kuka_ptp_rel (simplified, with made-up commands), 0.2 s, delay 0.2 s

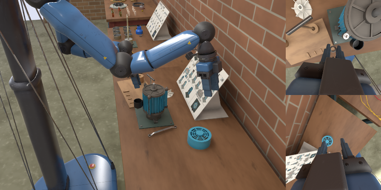R joints 8 36 83 -10 -107 36, 651 -334 366, 17 -19 -97, -74 -67 0, 46. L joints -18 -10 107 1 -83 -3, 414 102 158, 24 -9 -97, -36 -93 0, 21. Torso joints 829. Base. Camera 284 -1138 906, 11 83 -55, 99 -14 -2

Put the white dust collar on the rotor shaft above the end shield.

L: PTP_REL {A1 -2.97, A2 5.50, A3 0.34, A4 -0.20, A5 -6.28, A6 -0.43}
L: GRIP(17.7)
